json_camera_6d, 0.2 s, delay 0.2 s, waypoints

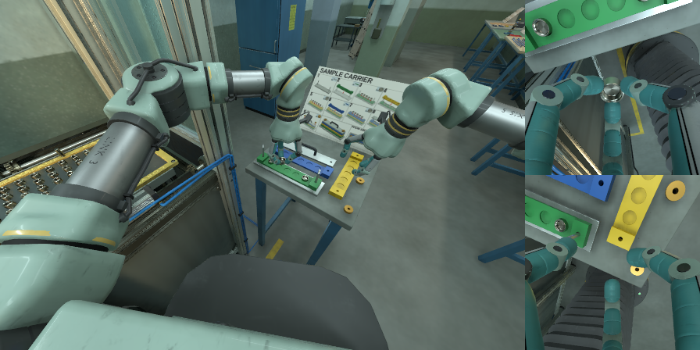R 289 -33 537, -15 49 86, 67 69 -28, 48, tips 0 -47 147, 21 12 147, -21 12 147. L 65 -54 577, -1 69 72, 92 30 -27, 20, tips 0 18 146, 16 -9 146, -15 -9 146. Base. Head 8 47. Camera 533, 0 -68 -74
{"right": {"position": [0.289, -0.033, 0.537], "rotation": [0.731, -0.529, 0.431, 0.665, 0.693, -0.278], "gripper": 0.048, "thumb": [0.000, -0.047, 0.147], "index": [0.021, 0.012, 0.147], "middle": [-0.021, 0.012, 0.147]}, "left": {"position": [0.065, -0.054, 0.577], "rotation": [0.403, -0.659, 0.636, 0.915, 0.297, -0.272], "gripper": 0.020, "thumb": [0.000, 0.018, 0.146], "index": [0.016, -0.009, 0.146], "middle": [-0.015, -0.009, 0.146]}, "base": [0.000, 0.000, 0.000], "head": [0.140, 0.821]}

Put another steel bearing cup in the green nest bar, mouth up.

{"right": {"position": [0.288, -0.033, 0.537], "rotation": [0.731, -0.530, 0.431, 0.665, 0.695, -0.274], "gripper": 0.048, "thumb": [0.000, -0.047, 0.147], "index": [0.022, 0.012, 0.146], "middle": [-0.022, 0.013, 0.147]}, "left": {"position": [0.081, -0.088, 0.629], "rotation": [0.565, -0.602, 0.564, 0.825, 0.415, -0.383], "gripper": 0.006, "thumb": [0.000, 0.012, 0.144], "index": [0.009, -0.006, 0.143], "middle": [-0.009, -0.006, 0.143]}, "base": [0.001, 0.000, -0.001], "head": [0.138, 0.821]}
